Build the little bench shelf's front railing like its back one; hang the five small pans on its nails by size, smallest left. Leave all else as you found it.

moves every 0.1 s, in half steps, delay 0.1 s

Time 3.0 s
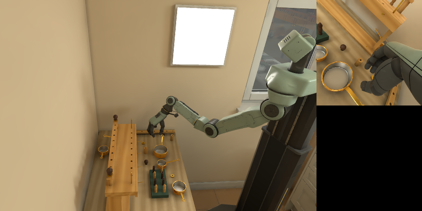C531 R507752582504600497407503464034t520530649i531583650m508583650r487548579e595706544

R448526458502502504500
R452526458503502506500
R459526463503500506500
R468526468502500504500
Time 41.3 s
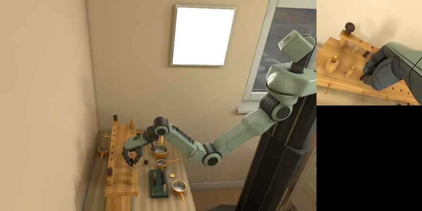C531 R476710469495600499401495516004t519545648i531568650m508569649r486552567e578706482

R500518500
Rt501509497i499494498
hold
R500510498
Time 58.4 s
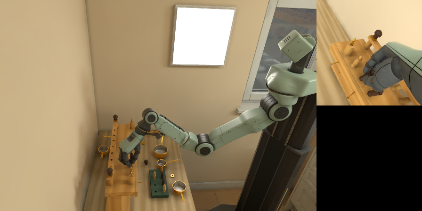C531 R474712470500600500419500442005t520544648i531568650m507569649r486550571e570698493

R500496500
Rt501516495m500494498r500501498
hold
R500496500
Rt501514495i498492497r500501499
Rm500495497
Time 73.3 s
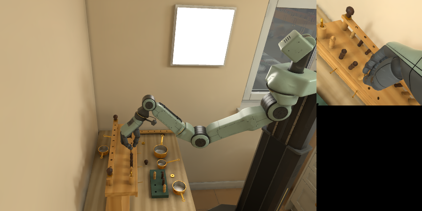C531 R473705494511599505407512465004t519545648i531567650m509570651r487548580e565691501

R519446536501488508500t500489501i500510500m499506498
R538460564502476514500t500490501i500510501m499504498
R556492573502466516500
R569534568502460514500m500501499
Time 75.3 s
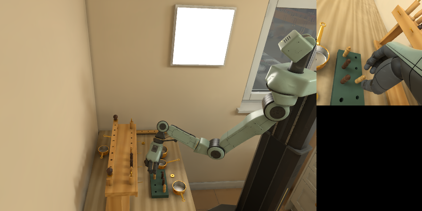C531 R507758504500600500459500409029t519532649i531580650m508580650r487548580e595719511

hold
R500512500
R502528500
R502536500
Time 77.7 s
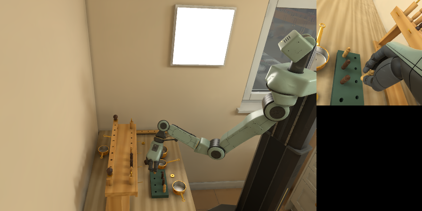C531 R508754505499600499458499409005t519545647i531569650m507570649r487550568e596720511

R491392511492508503500t502521492i498488495m500490495
R485392512492510503500t503522491i498487495
R477392511494512503500
R473392512496512502500m499490495
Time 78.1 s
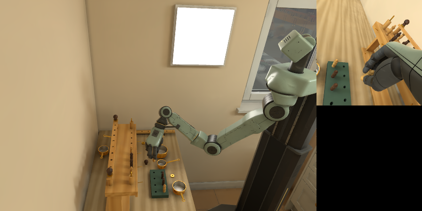C531 R505730507496600494451493413004t519546647i531568649m508570649r487552568e591715515

R465396509496514502500t502519493i497490496m499491496
R454400506498518502500t501513495i498493497m500493497r499500499
R442408502500522498500t501513496
R427420497501528496500t501512496
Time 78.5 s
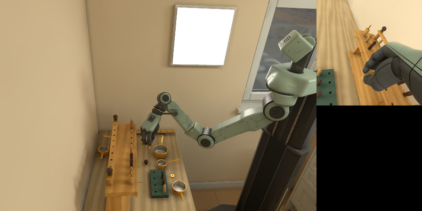C531 R496707509494600493441491420003t519546647i531567649m507570649r486552567e580705518

R412450493505532495500t501514495i498492497
R406482490507534493500t502517494i497491497m500491496
R422516490507530493500t502519493i497490497m500490496
R447540495508522497500t502520492i497489496m500489495
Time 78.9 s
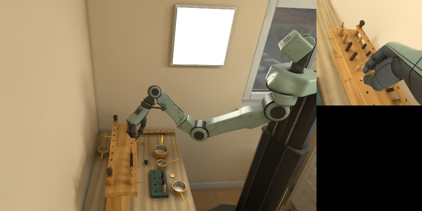C531 R479698508498600496425496434003t519546647i531567649m508570649r486552567e568691516

R473546497506510499500t502521492i497488495
R492538499t502519493
R500522500t502516494i498490496m499490496
Rt501511497i498493498m500494498
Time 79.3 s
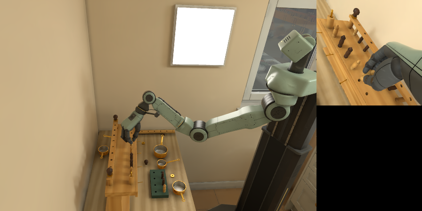C531 R472706507501600500419501441003t519546647i531567649m508570649r486552567e566690513

Rm500493498
R502502500t501511497i498494498
Rt501509497m500494497
R502510502497500506500t500508497i498495498m500495498
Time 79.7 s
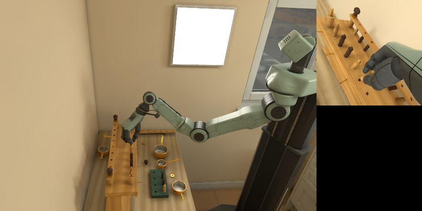C531 R472707507500600500419500441004t519545648i531567650m508570650r486552567e567691513

R504518503493500511500t500507498m500496498
R506522503495502509500i499495498
R504520501i499495498
R500520500498500502500
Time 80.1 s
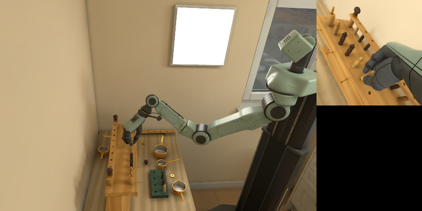C531 R473710507495600497419494442005t519545648i531567650m508570649r486552567e571696513

R500520500
R500518500t501510497m500495498r500500501
Rt501512496i498494498m500494498
Rt501514495i498493497m500493497
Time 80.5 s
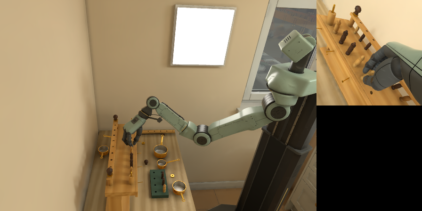C531 R473712507493600496419492442004t519545648i531567649m508570649r486552567e572698513

hold
Rt501510497i499494498m500495498
R500506500t500503499i500498499m500498499
R500504500501500496500t500499500i500501500m500501500
R498500498507500489500
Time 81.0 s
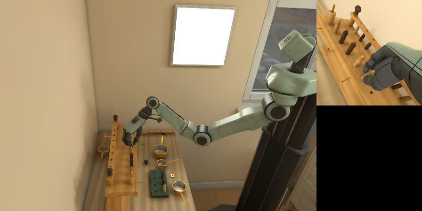C531 R473713507493600496419492442004t519545648i532567649m508570649r486552568e572698513

R496496497512500482500t500499500i499501500m500501500
R496482497514500480500t500499500i499501500m500501500
R496470497514500480500t500497500i500503500m500503500
R496474497t500496500i500503500m500503500
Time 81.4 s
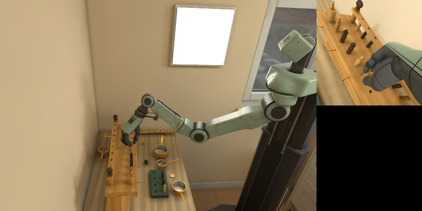C531 R472710507506600505419508442009t519543648i531570650m507572649r486552568e567691512

Rt500497500
Ri500502500m501500500r500499501
Rt500499500i500502500r500498505
Rt501498500r500499506
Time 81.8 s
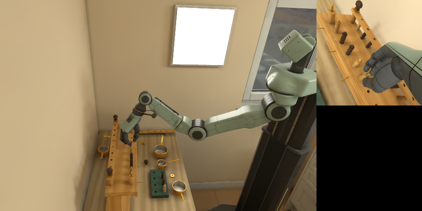C531 R472708507509599507419512442015t519539648i531573649m508575649r486551568e563686511

Rm500501501r501499507
R502490500t500502501i500498501m500498501r501498508
R502474500i500497501m500496501
R500472500t500504500i500495500m500494500
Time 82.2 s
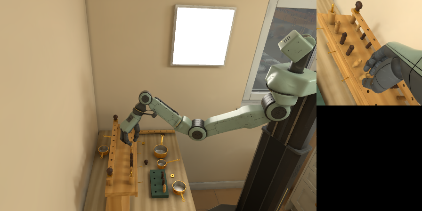C531 R472707507509599507419512442015t519539649i531574650m508574650r487548578e563686511

R500482500m500498500
R500492500t501509498i499495499m499496498r500501499
Rt500501500i500498500m500498500r500501500
Ri499500500m500499500
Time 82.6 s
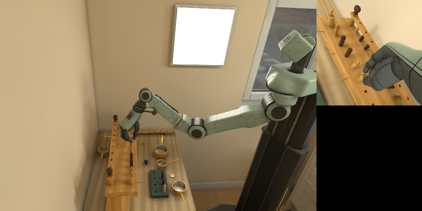C531 R472703507509599507419511442006t520543648i531569650m508569650r487548580e562684511

R500502500t500506498i499496499m500496499r500500499
R500508500t500500501i500499500m500499500r500499500
R500514500t500502500i500499500m500498500
R500518500t501507498i500497499m500497499r500500498
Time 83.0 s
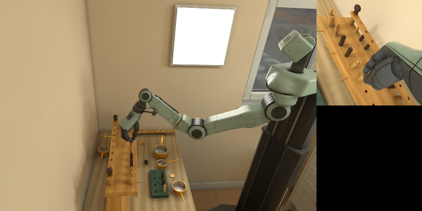C531 R472704507509599507419511442000t520546648i530566649m508566649r487548579e562685511

R502518500t500499500i500501500m500502500r500500501
R502514500r500500501
R502514500t499496501i501503501m500505502
R500512500m500505503
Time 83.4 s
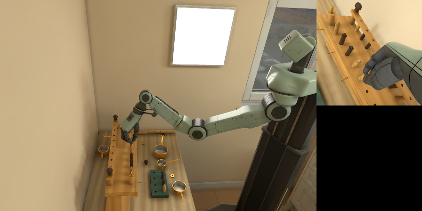C531 R472706507509599507419511442001t520546648i530567649m508564647r487548580e563686511

Rm501506504
Rm501507505
R502500500m501508505
R502482500m501509505
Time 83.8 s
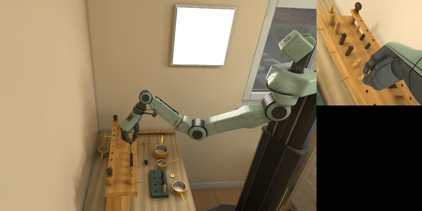C531 R472706507509599507419511442002t519544649i531568650m508564648r487548580e563686511

R504462499t500496500i500504500m501513504
R512442498498500502500t500493500i500507500m500510500
R528442498497500508500t500490500i500510500m499507498
R550460498496500513500t500491500i500509500
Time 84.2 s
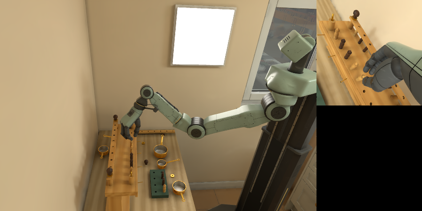C531 R473698507508599506419510442014t519541649i531571650m509577652r487548580e562684511

R564474496496500513500
R574502494495500511500
R582534493495500511500
R586560493495502509500
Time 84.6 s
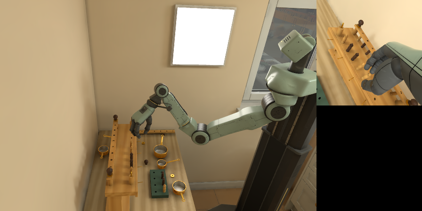C531 R488694506496600503418499442029t519532648i531580650m508580650r487548580e569695512

R582580495495502505500
R574594496
R566604497498500496500
R556608499499500494500
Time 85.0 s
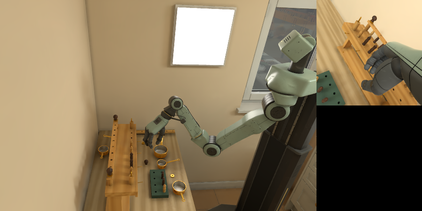C531 R505712505492600500418494443029t519532648i531580650m508580650r487548580e588714511

R551610502499500492500
R547610502499498492500
R540610501501498494500
R531604502501498494500
